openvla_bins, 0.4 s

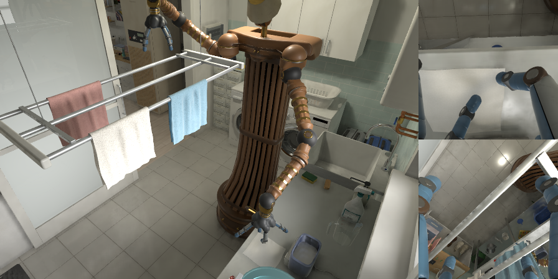R -320 -593 1675, 0 83 56, 79 35 -51, 195, tips 0 -110 179, 109 0 179, 0 109 179, -109 0 179. L 299 550 1542, 0 83 56, -9 -56 82, 43, tips 0 31 179, 144 0 160, 0 -31 179, -146 0 158. Camera 2177, 0 -83 -56

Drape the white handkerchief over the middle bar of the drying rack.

128 128 128 128 128 128 255 128 128 128 128 128 128 128 128 128 128 128 128 129 134 132 128 128 128 56 128 128 128 128 128 128 128 128 128 128 128 128
